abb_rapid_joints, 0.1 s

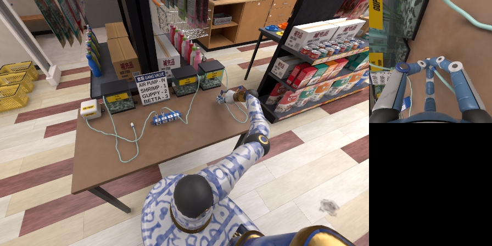R joints 103 100 98 54 118 -54 -46, 395 -633 840, 79 -12 -61, -57 25 -78, 6, tips 0 -9 144, 10 0 145, -13 6 146. Torso joints 497. Camera -5 97 1517, 46 -45 -77, -70 -72 0
MoveAbsJ [103.4,100.5,97.7,53.7,118.2,-53.6,-46.5], vmax, fine, tool0;
g_MoveTo 6.3;
Set_thumb [0.0,-8.8,144.4];
Set_index [10.0,0.2,144.9];
Set_middle [-13.4,5.9,146.1];
Set_torso [497.3];

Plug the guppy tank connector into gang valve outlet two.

MoveAbsJ [103.3,100.3,97.8,53.7,118.3,-53.8,-46.4], vmax, fine, tool0;
g_MoveTo 0.0;
Set_thumb [0.0,0.0,139.5];
Set_index [-8.3,-4.5,134.2];
Set_middle [7.5,-3.9,133.1];
